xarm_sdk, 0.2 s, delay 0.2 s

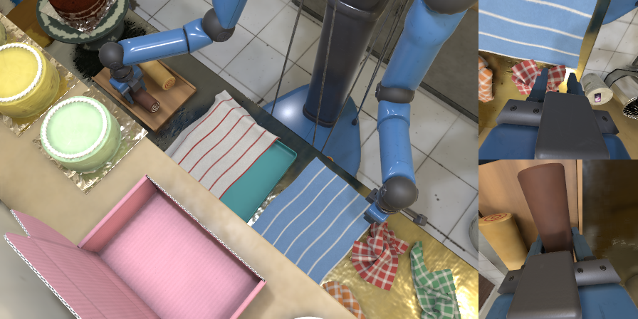R 427 -504 876, 0 0 -100, 99 -15 0, 52. L 403 347 929, 0 0 -100, -98 20 0, 40. Base. Camera 769 198 2078, -25 -22 -94, -53 85 -5
right.set_servo_cartesian([427.4, -504.2, 875.7, -179.8, -0.1, 81.2])
right.set_gripper_position(471)
left.set_servo_cartesian([403.1, 346.9, 929.3, -179.9, 0.2, -101.3])
left.set_gripper_position(361)
base.move(0.0, 0.0, 0.0)

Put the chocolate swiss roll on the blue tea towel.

right.set_servo_cartesian([427.5, -504.2, 879.0, -179.8, -0.1, 81.2])
right.set_gripper_position(457)
left.set_servo_cartesian([402.9, 347.1, 929.3, -179.9, 0.2, -101.3])
base.move(0.1, 0.0, 0.0)
